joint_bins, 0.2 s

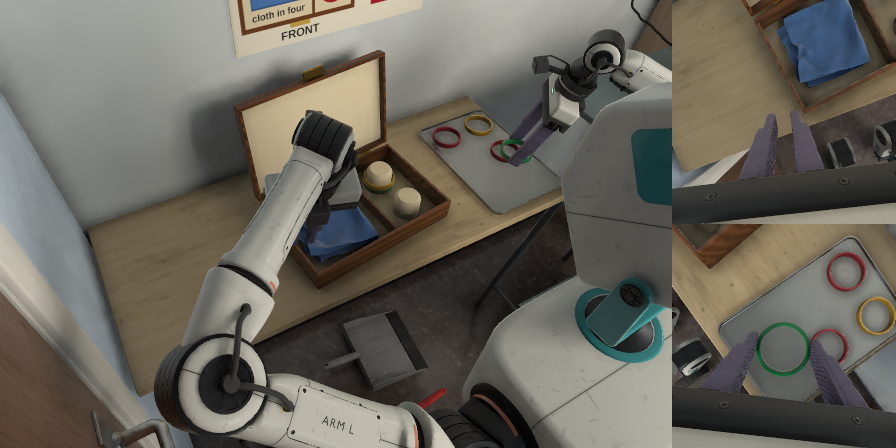R joints 106 62 -86 95 -77 90 -12, 507 -301 916, 21 23 -95, 73 -69 0, 69. L joints 143 47 -116 105 -65 88 36, 453 240 993, 25 2 -97, -25 -96 -9, 19. Torso joints 198. Base. Camera -22 452 1652, 55 -32 -77, -48 -88 2

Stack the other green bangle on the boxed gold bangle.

128 100 126 125 116 121 179 125 128 128 128 128 128 128 128 37 128 128 128 128
